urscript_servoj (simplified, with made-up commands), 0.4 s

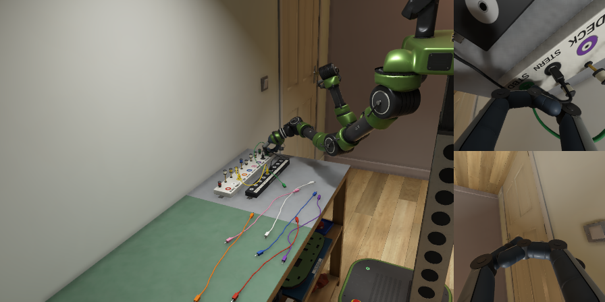R joints 15 29 125 -68 -111 -81, 539 -508 1142, 57 -63 -53, 78 62 9, 0, tips 0 -17 145, 12 -21 97, -12 20 147. L joints -39 42 51 -60 -68 -76, 730 -140 843, 52 -10 -85, 63 71 31, 0, tips 0 10 146, 12 21 98, -12 -10 143. Torso joints 544. Base. Camera -52 1500 1624, 50 -78 -39, -85 -52 -7
right: servoj([0.2572, 0.5087, 2.1852, -1.1911, -1.9313, -1.4095])
right: rq_move(255)
right: set_thumb([0.000, -0.017, 0.145])
right: set_index([0.012, -0.021, 0.097])
right: set_middle([-0.012, 0.020, 0.147])
left: servoj([-0.6722, 0.7278, 0.8963, -1.0391, -1.1899, -1.3286])
left: rq_move(255)
left: set_thumb([0.000, 0.010, 0.146])
left: set_index([0.012, 0.021, 0.098])
left: set_middle([-0.012, -0.010, 0.143])
set_torso([0.544])
set_base([0.000, 0.000, 0.0000])

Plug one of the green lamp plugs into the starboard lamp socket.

right: servoj([0.2566, 0.5084, 2.1898, -1.1928, -1.9325, -1.4125])
right: set_middle([-0.012, 0.019, 0.146])
left: servoj([-0.6701, 0.7242, 0.9140, -1.0326, -1.1983, -1.3449])
left: set_thumb([0.000, -0.002, 0.141])
left: set_middle([-0.012, 0.005, 0.137])
set_base([0.000, 0.000, 0.0004])
